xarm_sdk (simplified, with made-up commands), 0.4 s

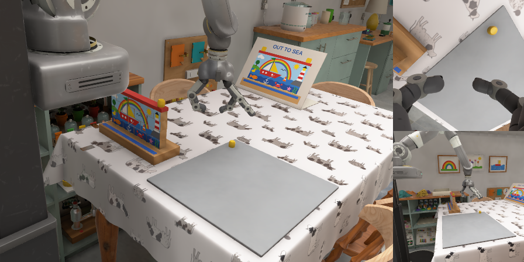R 581 33 175, 0 -1 -100, 71 -70 1, 42, tips 0 -34 158, 30 122 159, 0 31 160, -30 125 157. Base. Camera -275 -646 612, 68 59 -43, 68 -73 8
arm.set_servo_cartesian([580.8, 32.7, 174.7, 179.4, 0.3, 45.5])
arm.set_gripper_position(234)
arm.move_thumb(0.0, -33.7, 157.9)
arm.move_index(30.3, 121.9, 159.5)
arm.move_middle(0.0, 31.5, 160.3)
arm.move_ring(-30.3, 124.7, 157.0)
base.move(0.0, 0.0, 0.0)

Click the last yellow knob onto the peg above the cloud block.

arm.set_servo_cartesian([674.1, 18.1, 114.8, 178.4, -0.2, 18.6])
arm.move_thumb(0.0, -33.6, 157.9)
arm.move_index(30.3, 125.0, 156.4)
arm.move_middle(0.0, 31.7, 160.4)
arm.move_ring(-30.3, 124.6, 157.1)
base.move(0.0, 0.1, 0.0)
